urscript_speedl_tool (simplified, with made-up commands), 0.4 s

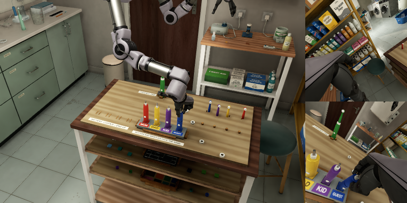R 140 803 1036, 1 100 0, 49 0 87, 21, tips 15 28 124, 22 65 125, 5 63 126, -11 40 66, -27 37 60. L 432 491 1631, 0 100 0, -94 0 34, 96, tips 15 12 123, 26 -105 124, 5 -106 125, -16 -106 122, -40 -102 103. Base. Camera 953, 0 58 82, 100 0 0

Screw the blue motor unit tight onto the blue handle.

right: speedl(in_tool([0.000, 0.000, 0.000, 0.00, 0.00, -0.02]), a=5)
right: rq_move(242)
right: set_thumb([0.002, 0.021, -0.008])
right: set_index([0.001, 0.003, -0.001])
right: set_middle([0.000, -0.007, -0.004])
right: set_ring([0.000, 0.000, -0.006])
right: set_little([0.000, 0.000, -0.006])
left: speedl(in_tool([0.000, 0.000, 0.000, 0.00, 0.00, 0.00]), a=5)
left: rq_move(0)
left: set_thumb([0.000, 0.000, 0.000])
left: set_index([0.000, 0.000, 0.000])
left: set_middle([0.000, 0.000, 0.000])
left: set_ring([0.000, 0.000, 0.000])
left: set_little([0.000, 0.000, 0.000])
set_base([0.000, 0.000, 0.000])
